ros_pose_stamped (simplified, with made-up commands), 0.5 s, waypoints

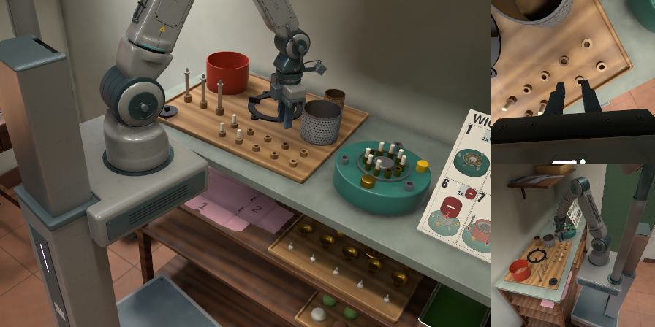R 444 -123 114, 1 -1 -100, -36 -93 0, 25. Base. Camera -450 -823 786, 59 55 -59, 71 -71 4
pose: {position: {x: 0.4435, y: -0.1233, z: 0.1138}, orientation: {x: 0.983, y: -0.184, z: 0.006, w: 0.003}}
gripper: {position: 0.0255}
base: {forward: 0.0000, left: 0.0000, turn_left: 0.000}

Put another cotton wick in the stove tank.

pose: {position: {x: 0.3888, y: -0.0063, z: 0.0828}, orientation: {x: 0.984, y: -0.180, z: 0.008, w: 0.000}}
